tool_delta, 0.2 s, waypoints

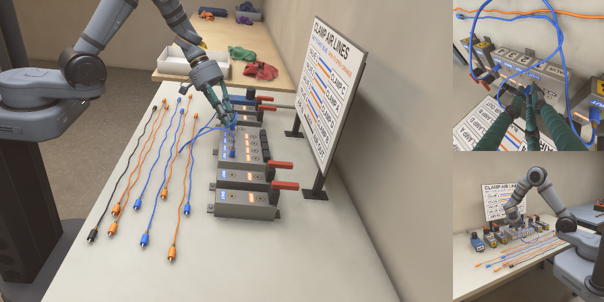R 54 451 866, 52 72 -46, -55 70 46, 17. Base. Camera 1362, 5 54 84, 100 -10 0

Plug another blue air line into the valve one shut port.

R498508508500501499483 B500500500
